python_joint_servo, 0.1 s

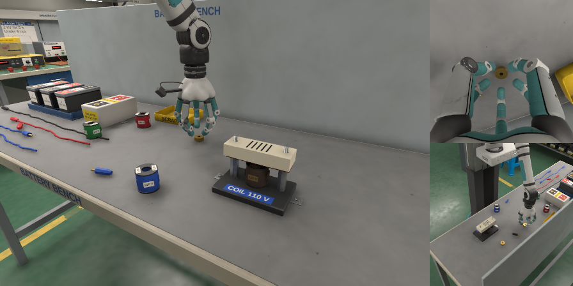R joints 17 54 90 0 36 -21, 617 -166 865, 0 0 -100, 100 8 0, 48, tips 0 -32 147, 30 -10 146, 19 26 146, -19 25 146, -30 -10 146. Torso joints 776. Base. Camera 95 -588 1128, 74 52 -42, 57 -82 -1
arm.servo_j([0.290, 0.939, 1.568, -0.004, 0.633, -0.364])
arm.gripper.move(0.048)
arm.move_thumb(0.000, -0.032, 0.147)
arm.move_index(0.030, -0.010, 0.146)
arm.move_middle(0.019, 0.026, 0.146)
arm.move_ring(-0.019, 0.025, 0.146)
arm.move_little(-0.030, -0.010, 0.146)
torso.move(0.776)
base.move(0.000, 0.000, 0.000)

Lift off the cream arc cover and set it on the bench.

arm.servo_j([0.291, 0.938, 1.570, -0.004, 0.632, -0.364])
arm.gripper.move(0.049)
arm.move_thumb(0.000, -0.033, 0.147)
arm.move_index(0.033, -0.011, 0.147)
arm.move_middle(0.020, 0.027, 0.147)
arm.move_ring(-0.020, 0.027, 0.147)
arm.move_little(-0.033, -0.010, 0.147)
